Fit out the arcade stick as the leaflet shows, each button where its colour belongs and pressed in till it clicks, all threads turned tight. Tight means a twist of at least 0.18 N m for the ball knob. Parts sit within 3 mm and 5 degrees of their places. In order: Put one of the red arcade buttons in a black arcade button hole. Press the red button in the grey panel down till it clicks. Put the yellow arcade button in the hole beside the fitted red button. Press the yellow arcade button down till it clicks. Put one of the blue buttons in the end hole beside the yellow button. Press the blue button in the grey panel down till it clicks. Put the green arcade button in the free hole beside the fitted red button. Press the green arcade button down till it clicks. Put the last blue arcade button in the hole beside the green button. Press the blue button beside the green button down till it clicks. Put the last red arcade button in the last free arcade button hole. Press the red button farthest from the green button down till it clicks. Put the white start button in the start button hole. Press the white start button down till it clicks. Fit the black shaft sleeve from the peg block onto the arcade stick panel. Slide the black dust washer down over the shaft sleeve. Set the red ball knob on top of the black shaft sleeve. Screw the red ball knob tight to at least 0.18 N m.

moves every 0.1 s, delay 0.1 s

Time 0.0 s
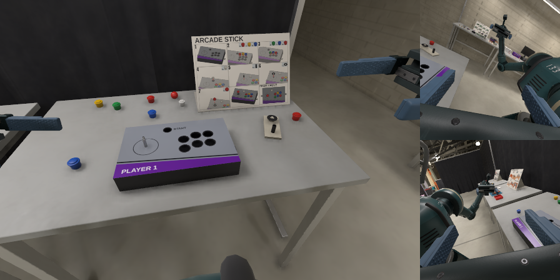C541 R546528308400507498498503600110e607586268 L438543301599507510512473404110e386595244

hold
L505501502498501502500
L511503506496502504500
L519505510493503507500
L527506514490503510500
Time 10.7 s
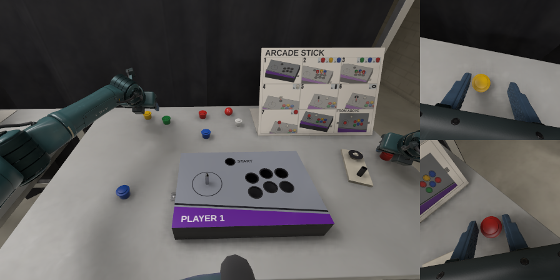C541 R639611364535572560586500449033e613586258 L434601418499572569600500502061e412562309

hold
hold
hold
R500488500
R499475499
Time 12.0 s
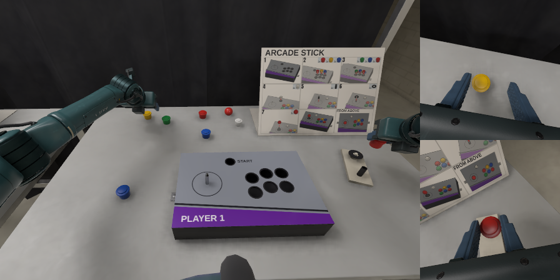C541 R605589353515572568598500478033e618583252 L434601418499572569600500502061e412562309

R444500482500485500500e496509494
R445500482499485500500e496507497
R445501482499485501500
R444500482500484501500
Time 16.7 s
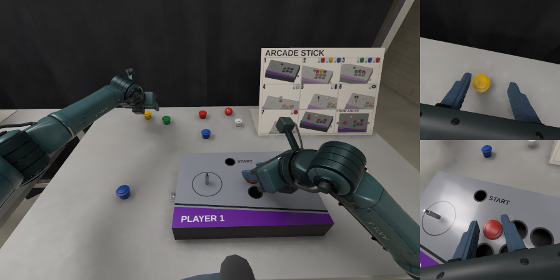C541 R523595331462572558584500555027e597596265 L434601418499572569600500502061e412562309

hold
hold
hold
R500503500e498504497
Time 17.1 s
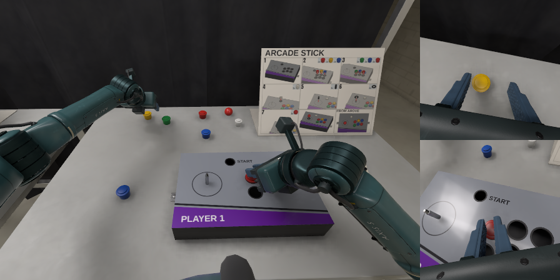C541 R523595331462572558584500555014e597596265 L434601418499572569600500502061e412562309

R501509500
R500512500
R500511500
R500513500
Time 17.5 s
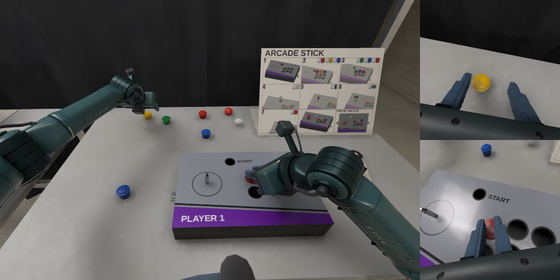C541 R523597331462571559584499555014e597598263 L434601418499572569600500502061e412562309

hold
hold
R501502500 L496503505
R504491500497501499540 L492504509500499501500
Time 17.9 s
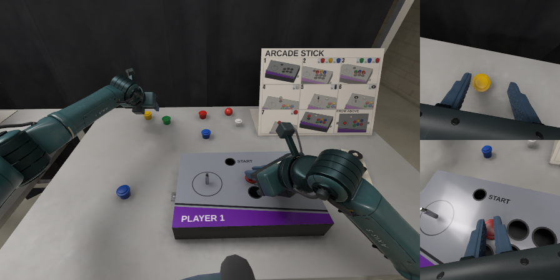C541 R523597331462571559584500555014e598598263 L434601419499572569600500502061e413562309

R513477500498505500540 L492507508
R523467497499509500540 L495511504
R535471496498513499533 L497513501
R544477496498516500500 L499513500
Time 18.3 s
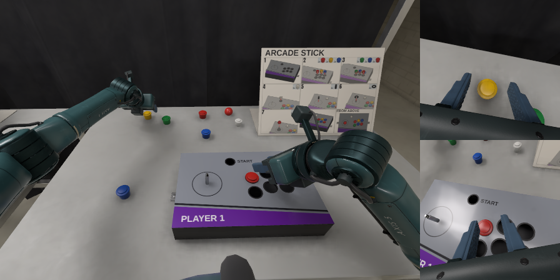C541 R536584330472573562591501540049e600593267 L431607421498572569600500503061e416563310

R548479495498517500500e523482494 L500508500
R548480495498518500500e531472493 L500502500500500500460
R548480495498518500500e535465490 L500500500500500500460
R548480494498518500500e533464486 L500500500500500500460
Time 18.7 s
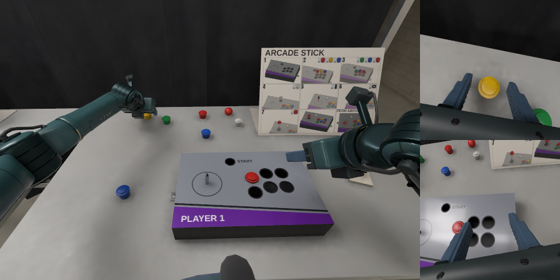C541 R555576328487575565598502518060e613582263 L431608421498572569600500503048e416564310

R549480494498518500500e531463482 L500499500500500500460
R549480494497518500500e526466482 L500500500500500500461
R549480494497517500500e522467480 L500500500
R547481494498517499500e518470480
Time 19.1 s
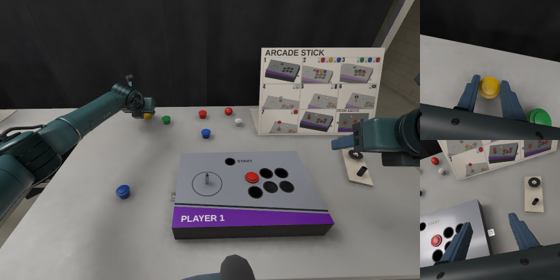C541 R576568326505577563600502491060e625567255 L431608421498572569600500503033e416564310

R545483494498517499500e516471479
R539488495498516500500e512477482
R525500497499513500500
R511510498499509500500
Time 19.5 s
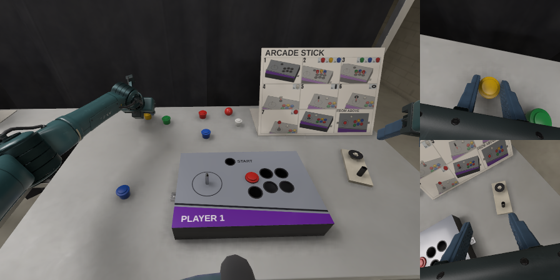C541 R593563324520579559595501468060e630557248 L431608421498572569600500503033e416564310

R503510499
R501504500
hold
hold
L500489500
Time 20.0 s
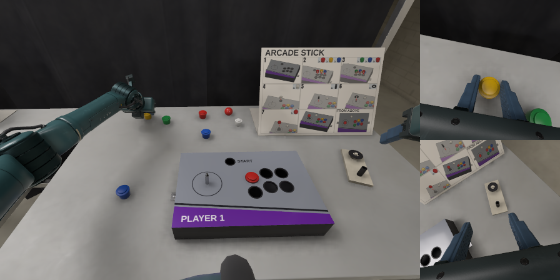C541 R593566324521579557593501464060e630558247 L431608421498572569600500503033e416564310

L501477500
L504465496
L510461489500501500500
L521465480500505500500
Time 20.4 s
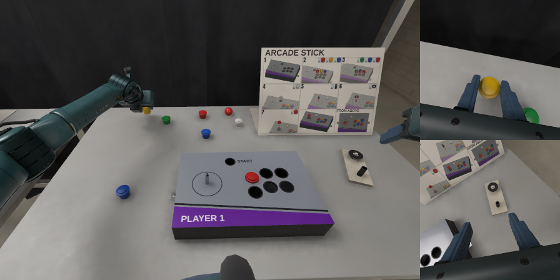C541 R593566324521579557593500464060e630558247 L433596420498572570600500502033e411559309

L530476471499508500500
L536487466500510499500
L538496463500510499500e484501491
L539500462499510500500
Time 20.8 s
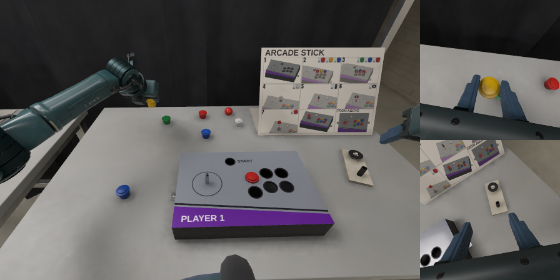C541 R593566324521579557593500465060e630558247 L448587405508571570599500489033e403559305

L539500462499510500500
L540500462499509499500
L540499462499509499500
L539500462499510500500
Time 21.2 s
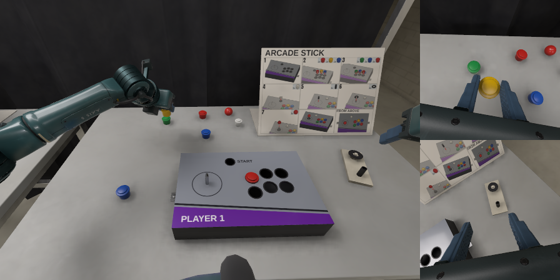C541 R593566324521579557593500464060e630558247 L463586391516572568597500477033e401560303

L539500462500510500500
L539499462500510499500
L539499463499509500500
L539499463499509500500
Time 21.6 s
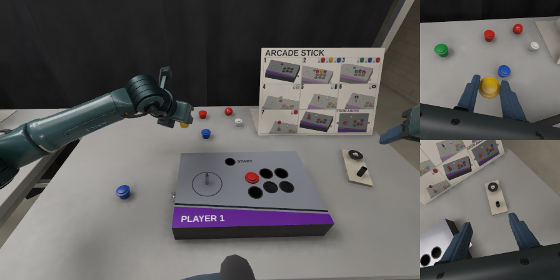C541 R593566324521579557593500464060e630558247 L481586374526572565593500463033e403562304

L539498462500509500500e512501507
L538498462500509499500
L539498462500510499500
L538498462500510500500
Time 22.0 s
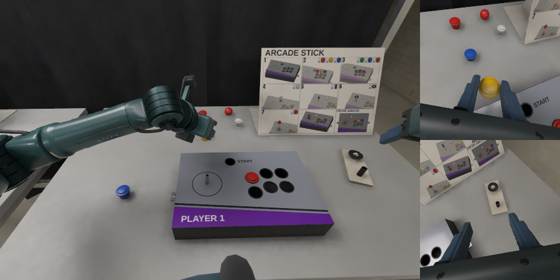C541 R593566324521579557593500464060e630558247 L500585356536572560586500449033e410564308

L538498462500509500500
L538498462500509500500
L538499462499509500500
L536500464499509500500
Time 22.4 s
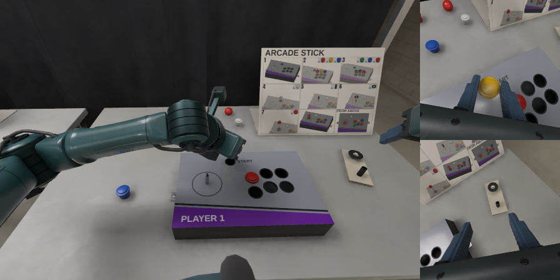C541 R593566324522579557593500464060e630558247 L515585341543572555579500439033e422565312

L533502467500509499500e526500506
L522509478500509499500e514504501
L510514489500508500500e502507498
L503511496
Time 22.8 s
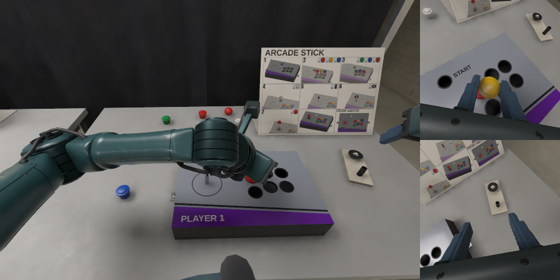C541 R593566324521579557593500464060e630558247 L528588329550572548569500428033e429567313

hold
hold
L500500500
L501500501
L506501506
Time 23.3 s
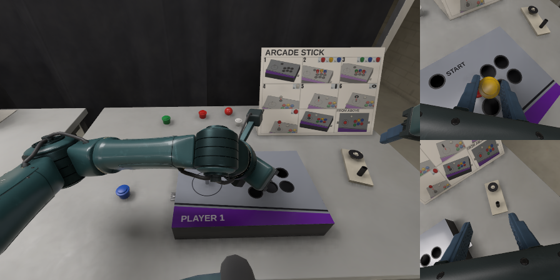C541 R593565324521579557593500464060e630558247 L528589329551572548568500427033e429567312

L511503511
L513505514
L513506514
L510506511
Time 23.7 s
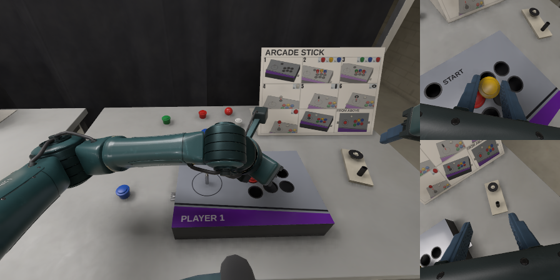C541 R593566324521579557593500464060e630558247 L533590334551572547568500427033e433568313

L507506506
L503507503
L501508501
L500509500
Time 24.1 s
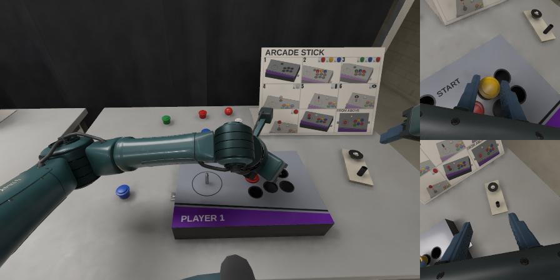C541 R593565324521579557593500464060e630558247 L535594337551572547568500427033e434569313

L500510500
L500507500
hold
hold
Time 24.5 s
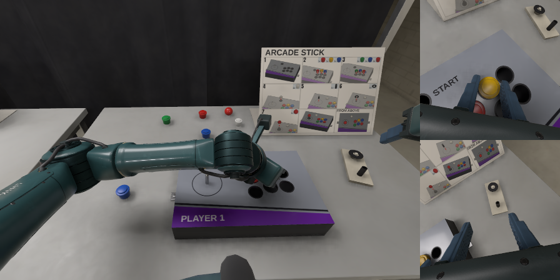C541 R593565324521579557593500464060e630558247 L535597337551572547568500427033e434571312

L500500500500500500510
L500500500500500500507
hold
hold
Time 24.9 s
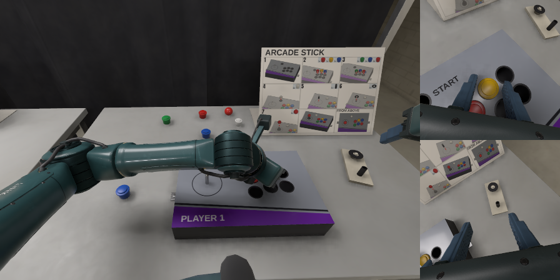C541 R593565324521579557593500464060e630558247 L535597337551572547568500427040e434571312

L500499500
L499492500
L499486500
L500490500
hold
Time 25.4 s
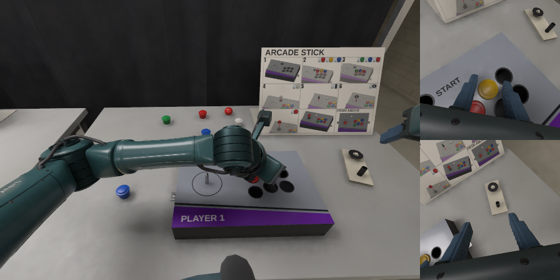C541 R593565324521579557593500464060e630558247 L535593337551572547569500427040e434569313

L500499500
L500500500500500500474
L500500500
hold
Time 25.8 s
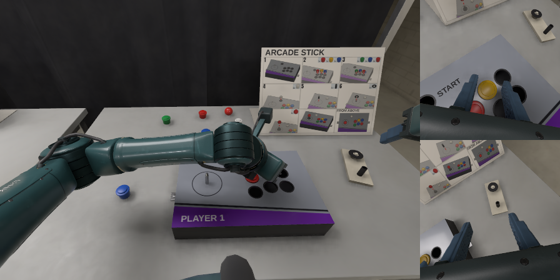C541 R593565324521579557593500464060e630558247 L535593337551572547568500427030e434569313

hold
hold
hold
L500501500
L500506500
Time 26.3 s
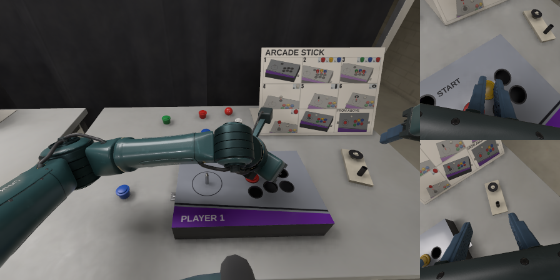C541 R593565324521579557593500464060e630558247 L535593337551572547568500427014e434569313

L500511500
L500512500
L500511500
L499512500
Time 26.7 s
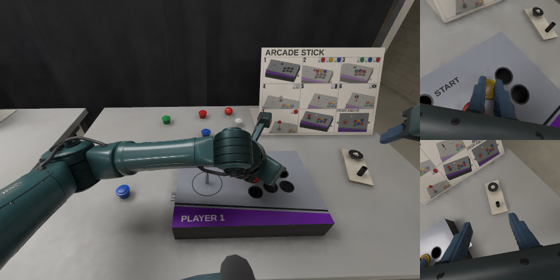C541 R593565324521579558593500464060e631558247 L535595337552571548568500427014e434571312

hold
L500511500
hold
R499501502 L500509500
R493503508500497500500 L499500500
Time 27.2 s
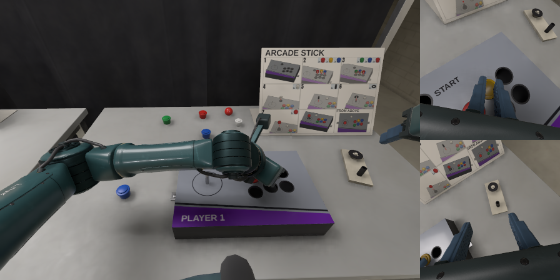C541 R593565324522579558593500464060e630558248 L535595337552570549568500427014e434571312

R485505515500493500500 L496488501498499502540
R475507522501488500500 L484474504499496501540
R466509526501485500500 L470467505499493500540e480479504
R460511528501483501500 L459470508499490500536e472481501
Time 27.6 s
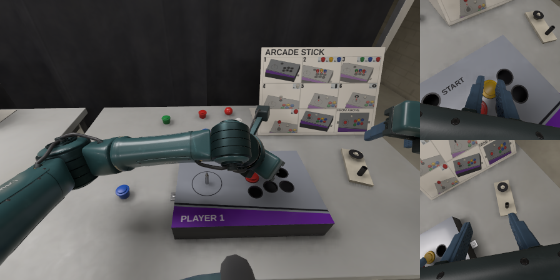C541 R585568331513579560597501477060e626563257 L530588338549572549571500430029e430565313

R456511528502482501500 L452475510499488501500
R454511526502482500500 L450478510498488501500
R452511524501482500500 L449478510498488501500
R451512521501482501500 L448479510498487501500
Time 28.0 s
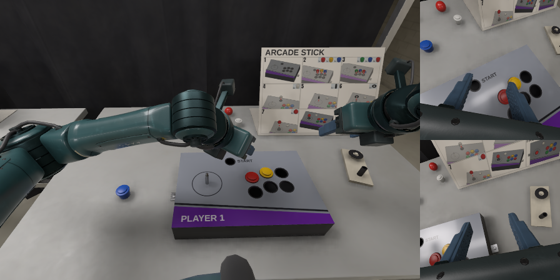C541 R565573342496578563600501504060e617569269 L509577341540573555582499443060e415560311

R450511518501482501500 L449478510499487501500
R449511515501483501500 L449478510499488501500
R448511513501483501500 L448479510498488501500
R448511510502484501500 L449479510498488501500
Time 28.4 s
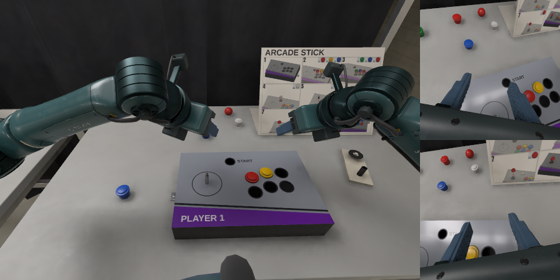C541 R542578350478577560595503531060e606573280 L486567345528575560591498460060e401554305

R448510508502484501500 L450478509499488501500e472483482
R448510505501484501500 L450479509499487501500
R447510502501484501500 L449478509499487501500
R447511499501484501500 L449479509498488501500
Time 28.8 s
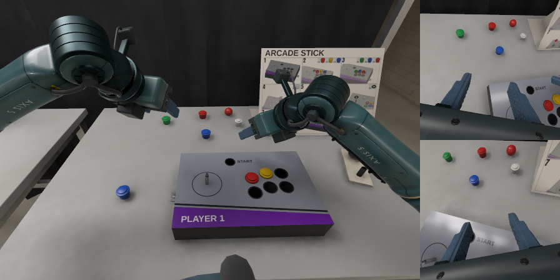C541 R519583352463576554584503553060e594576287 L464558348516576563597498478060e389548296

R447511497501484500500 L449478509498488501500
R447510495501484500500 L449478509499488501500
R447509493501485501500 L450479509499487501500
R448509490501485501500 L451481509499487501500
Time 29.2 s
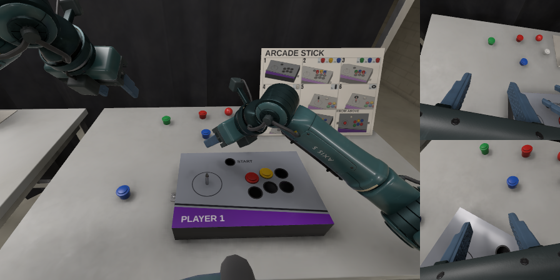C541 R495588350451575545569502573060e581578293 L441548351504577563600499496060e381544288

R449510488501485501500 L455485508499488501500
R449510485501485501500 L469497505499489501500
R450509483501486501500 L487509502499492501500
R450509481501486501500 L496510500499495501500
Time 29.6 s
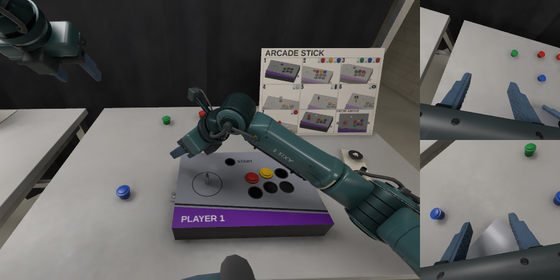C541 R472592344441574533551502586060e567578296 L425544354492579561599500513060e379543285

R452510479501486500500
R453509477501486500500
R455509476501486501500
R461512478501485501500
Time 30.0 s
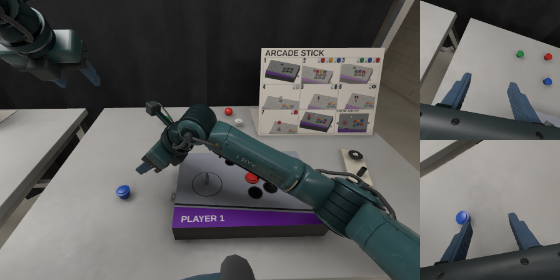C541 R451596334435573521531501595060e553578297 L425546354490579560599500516060e379543285

R472515482500486501500
R484515489500488501500
R495512495501492500500
R500506499501496500500
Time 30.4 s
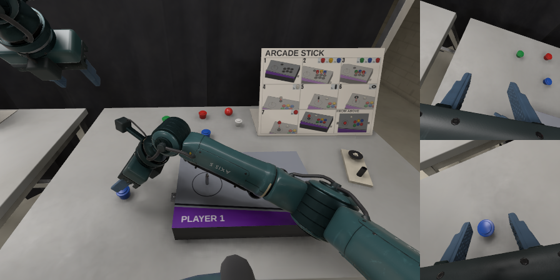C541 R441602328431572508511500599060e547579296 L425546354490579560599500516060e379543285

hold
hold
hold
R495505495499499500500
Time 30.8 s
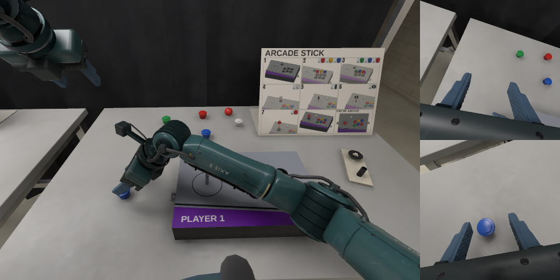C541 R441603327431572507509500600060e547580296 L425546354490579560599500516060e379543285

R492510490
R494515492e496510494
R498517497e498511494
R500511500
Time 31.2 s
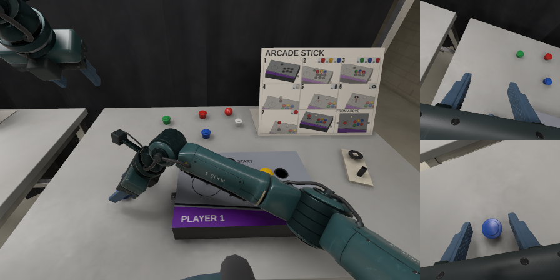C541 R438608324431572505508500600060e545583294 L425546354490579560599500516060e379543285

hold
hold
R500500500500500500460
R500500500500500500460
R500500500500500500460
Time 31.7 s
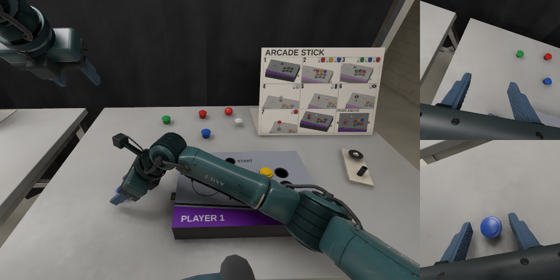C541 R438609324431572505508500600053e545583293 L425545354490579560599500516060e379543285

R500500500500500500460
R500500500500500500461
hold
hold
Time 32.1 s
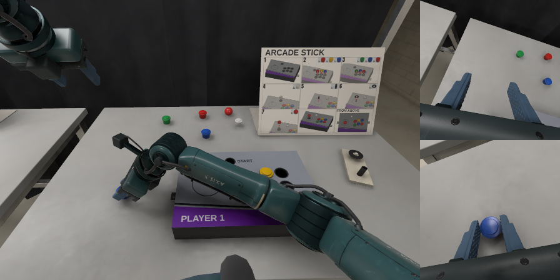C541 R438609324431572505508500600033e545583293 L425546354490579560599500516060e379543285

hold
R500489500
R500477500
R502464501
R505455502
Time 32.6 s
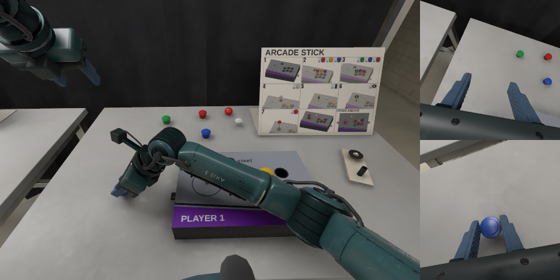C541 R439600325431572506508500600033e545579296 L425546354490579560599500516060e379543285

R515455506500501500500
R527462511500504500500
R538474516500507501500
R545486519500510500500
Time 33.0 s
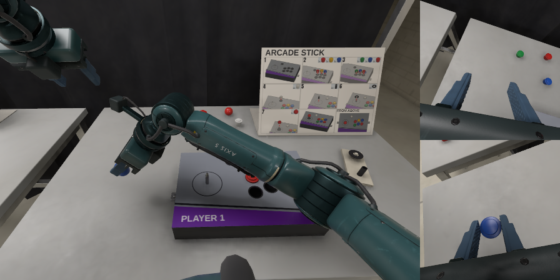C541 R447584328431572509513500599033e554572300 L425546354490579561599500516060e379543285

R549495518500510500500e536506496
R550500516500509500500
R551503513499510500500
R552502510500510500500
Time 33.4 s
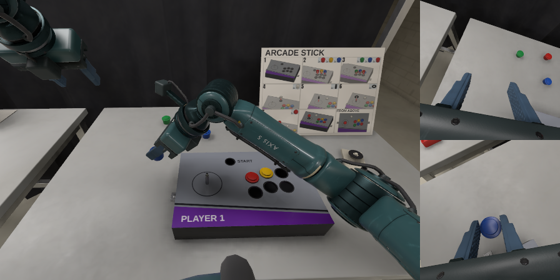C541 R472583337433572520530501595033e571575297 L425546354490579560599500516060e379543285

R553502508500510500500
R552502506500510500500
R552502503500510499500
R552502500499510499500
